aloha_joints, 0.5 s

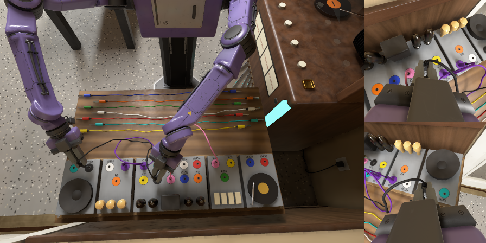R joints 127 51 26 85 -31 -22 -26, 672 -362 112, 64 29 -71, 41 -91 0, 11. L joints 100 -7 55 41 -52 -41 22, 727 -87 113, 53 -36 -77, -57 -82 -1, 12. Torso joints 697. Base. Camera 798 -11 802, -37 2 -93, 3 100 2
[1.742, -0.130, 0.955, 0.724, -0.913, -0.713, 0.378, 0.13, 2.222, 0.892, 0.446, 1.477, -0.536, -0.382, -0.451, 0.12, 0.697, 0.000, 0.000, 0.000]

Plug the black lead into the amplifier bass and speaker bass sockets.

[1.727, -0.136, 0.936, 0.730, -0.927, -0.685, 0.386, 0.00, 2.184, 0.894, 0.459, 1.474, -0.540, -0.356, -0.471, 0.00, 0.697, 0.000, 0.000, 0.000]
